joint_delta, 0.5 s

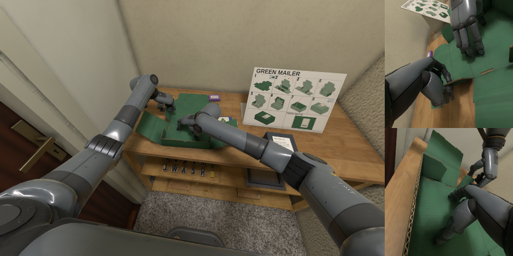R joints 51 21 -64 79 54 -47 -1, 589 100 15, 3 2 -100, 46 89 3, 96, tips 17 -14 122, 29 106 123, 6 109 124, -18 107 121. L joints 44 23 -8 58 56 -75 -67, 704 234 48, 16 7 -99, -35 94 1, 0, tips 17 -34 108, 24 -53 110, 6 -44 75, -13 -40 67. Torso joints 685. Base. Head 8 50. Camera 123 10 616, 64 9 -77, 14 -99 0

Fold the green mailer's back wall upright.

R502490494478511500489494t502507502i500500500m500496502r500500500 L504500500491502501497500t504479487i499519485m500500494r500500495 B500500500 E501500
